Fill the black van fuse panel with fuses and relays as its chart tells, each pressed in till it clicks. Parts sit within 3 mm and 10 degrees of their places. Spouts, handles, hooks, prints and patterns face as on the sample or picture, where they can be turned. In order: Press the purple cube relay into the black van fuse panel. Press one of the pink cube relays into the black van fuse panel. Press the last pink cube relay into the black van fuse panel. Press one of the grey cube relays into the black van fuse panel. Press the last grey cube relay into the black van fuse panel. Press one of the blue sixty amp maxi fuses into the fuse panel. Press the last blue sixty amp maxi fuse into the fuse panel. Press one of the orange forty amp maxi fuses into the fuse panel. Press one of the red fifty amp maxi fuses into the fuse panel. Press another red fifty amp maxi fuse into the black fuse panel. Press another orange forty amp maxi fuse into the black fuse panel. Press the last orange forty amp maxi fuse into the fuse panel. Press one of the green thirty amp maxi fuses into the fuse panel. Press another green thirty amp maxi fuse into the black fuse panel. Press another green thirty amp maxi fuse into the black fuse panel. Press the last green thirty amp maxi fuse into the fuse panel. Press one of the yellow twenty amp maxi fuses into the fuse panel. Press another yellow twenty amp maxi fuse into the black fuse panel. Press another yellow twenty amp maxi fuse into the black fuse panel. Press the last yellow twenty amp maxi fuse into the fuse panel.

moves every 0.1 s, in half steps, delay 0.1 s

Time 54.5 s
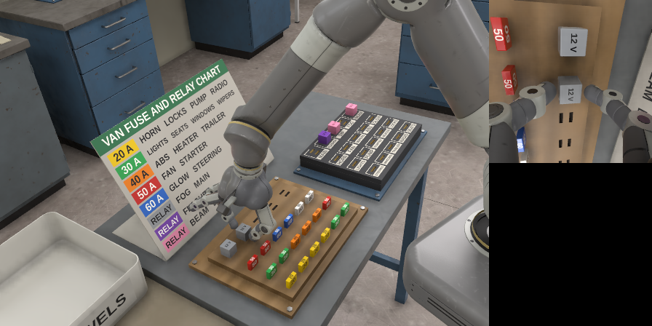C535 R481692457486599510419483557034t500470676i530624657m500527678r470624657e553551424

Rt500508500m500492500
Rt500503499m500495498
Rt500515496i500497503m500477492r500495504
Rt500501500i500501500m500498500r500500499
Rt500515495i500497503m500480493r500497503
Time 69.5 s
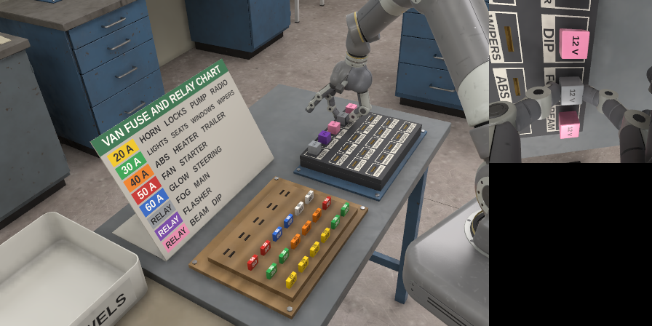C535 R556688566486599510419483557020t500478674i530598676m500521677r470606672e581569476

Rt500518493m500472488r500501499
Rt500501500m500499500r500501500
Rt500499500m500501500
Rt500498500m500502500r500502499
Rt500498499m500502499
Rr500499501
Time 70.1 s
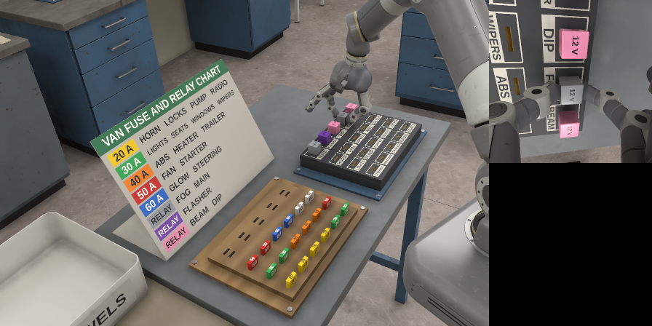C535 R556687566486599510419483557026t500475675i530598676m500524677r470606671e581568476

Rt500499499m500501500r500499500
hold
R502492501
R502480501
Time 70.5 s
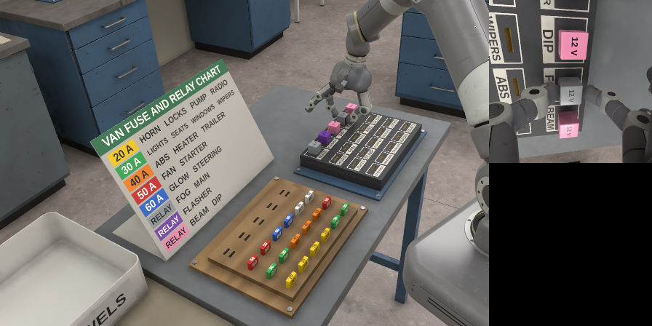C535 R555687566486599510419483557028t500474674i530598676m500525677r470600675e581568475

R496464492t500499501i500510494m500501500r500508495
R489452477t500498501i500515491m500502500r500514491
R483454464t500497502i500516490r500521485
R480474455i500515490r500516489
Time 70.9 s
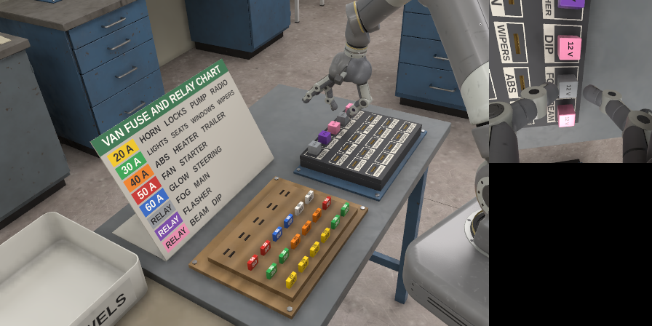C535 R554678561486598510419482557031t500472675i530611668m500527677r470609669e582562470

R481492459t500498501i500512491m500501501r500509493
R485498471i500510492r500505496
R492500482t500499500r500507494
Ri500503497
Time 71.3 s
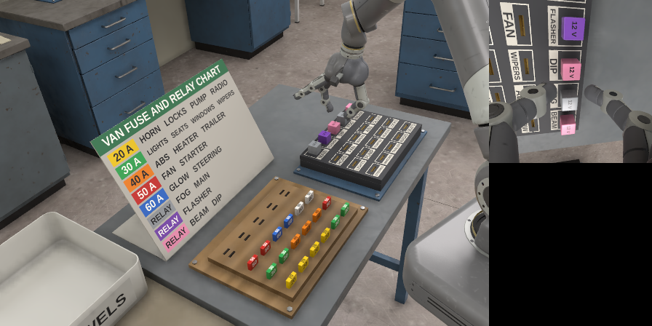C535 R550676555486598510419483557034t500471676i530623659m500528678r470620661e581558465

hold
Ri500501499r500502498
Ri500504497
R496498492t500505500i500503497m500494500
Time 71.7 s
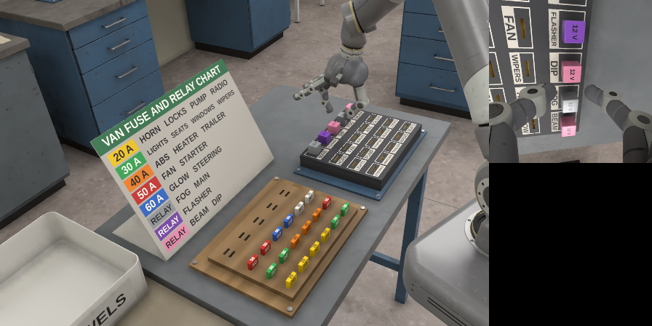C535 R550677554486599510419483557034t500470676i530622659m500528678r470623659e581559465

R490500479
R480500456m500494500
R468500431499500497500t500505500m500496500
R459500413t500502499m500495498
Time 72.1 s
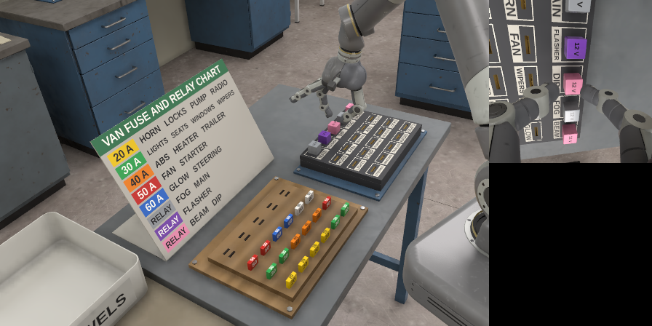C535 R546677545486599510419483557023t500475676i530624657m500521678r470622660e579555459

R456500403t500510497i500495504m500483494r500500499
R455500401498500499500t500502499i500500501m500495498r500503497
R453502400497500497500t500508498i500495504m500488496r500500499
R452502399t500498502i500503498m500509504r500503497
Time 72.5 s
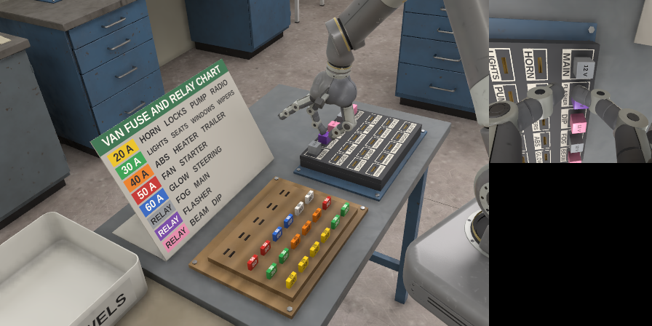C535 R536677523488599509419485557008t500480674i530622659m500511675r470620662e577548446

R452502399m500508503
R454500398496498499500r500507494
R454500398
R453502400
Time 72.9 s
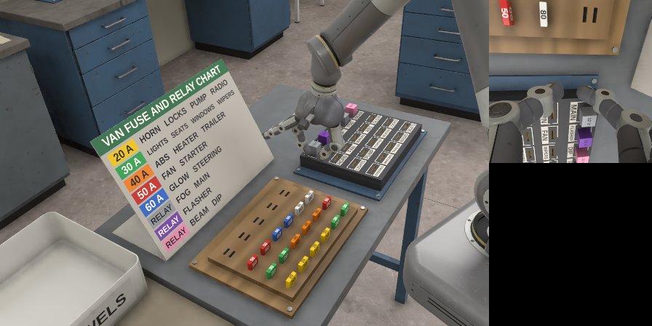C535 R525677501489599508419486556016t500479676i530625657m500519678r470622660e576544435

R455502401499500497500
R455502401
R453502400496500499500
R454512404496500499500
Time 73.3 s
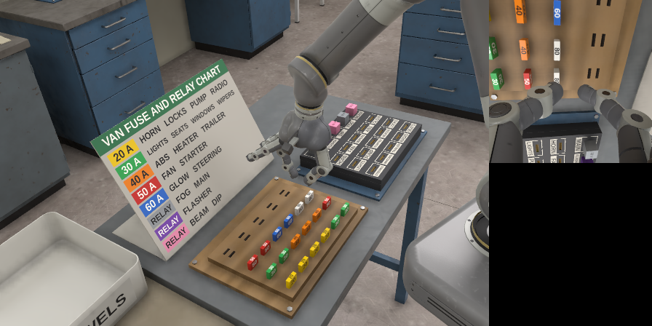C535 R514678479490599507419488557017t500479676i530625657m500519678r470625657e576541426

R461530414
R470546436498500499500
R484556467498500499500
R495554490498500499500
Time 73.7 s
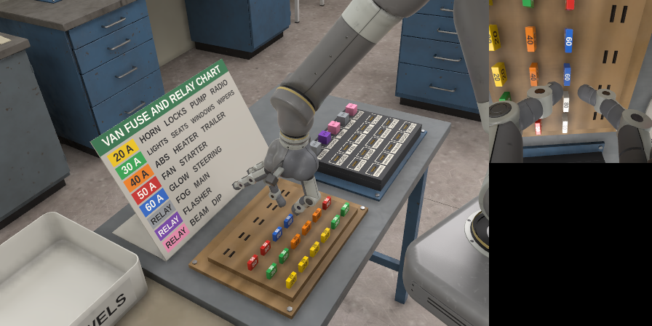C535 R508687465491599506419489557017t500479676i530625657m500519678r470625657e569544426

R500540500
R502520501
R502506501
hold
